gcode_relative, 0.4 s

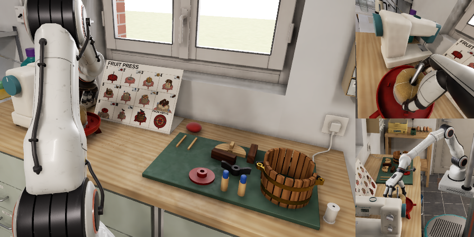R 374 646 120, -24 15 -96, 49 87 1, 112, tips 22 0 177, 33 136 180, 8 132 178, -14 61 79, -31 59 72. Base. Camera -46 -375 582, 65 63 -42, 71 -71 3

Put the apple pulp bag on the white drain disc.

G91 G1 X-0.5 Y0.5 Z-4.9 A0.0 B0.0 C0.0 S97.3
M100 (thumb) -1.1 0.2 -0.3
